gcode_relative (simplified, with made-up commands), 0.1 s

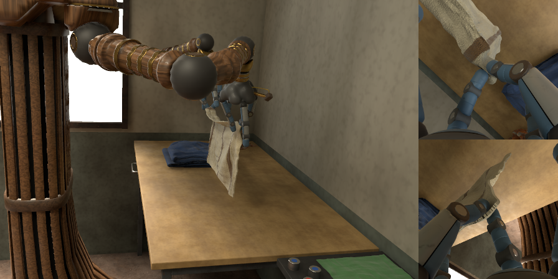R 575 -208 1169, 9 25 -96, -100 1 -9, 0, tips 0 -11 182, 116 0 177, 0 8 183, -116 0 177. L 576 185 1168, 9 -24 -97, -100 -1 -9, 2, tips 0 10 180, 116 0 177, 2 -12 179, -115 0 177. Base. Camera 133 -1509 1484, 25 93 -26, 97 -24 7

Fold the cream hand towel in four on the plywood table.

T2 G91 G1 X0.0 Y0.0 Z0.0 A0.0 B0.0 C0.0 S0.0
